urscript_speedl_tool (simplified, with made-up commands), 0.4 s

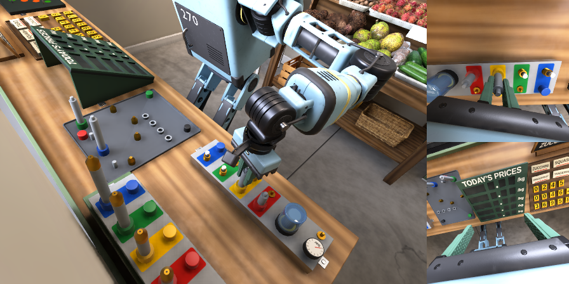R -380 201 837, 0 100 0, -69 0 72, 110. L 137 484 337, 0 100 0, -48 0 88, 18. Base. Camera 575, 9 73 67, 99 -12 0

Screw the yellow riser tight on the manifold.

right: speedl(in_tool([0.000, 0.000, 0.000, 0.00, 0.00, 0.00]), a=5)
right: rq_move(0)
left: speedl(in_tool([0.000, 0.000, 0.001, -0.01, 0.00, 1.92]), a=5)
left: rq_move(231)
set_base([0.000, 0.000, 0.000])
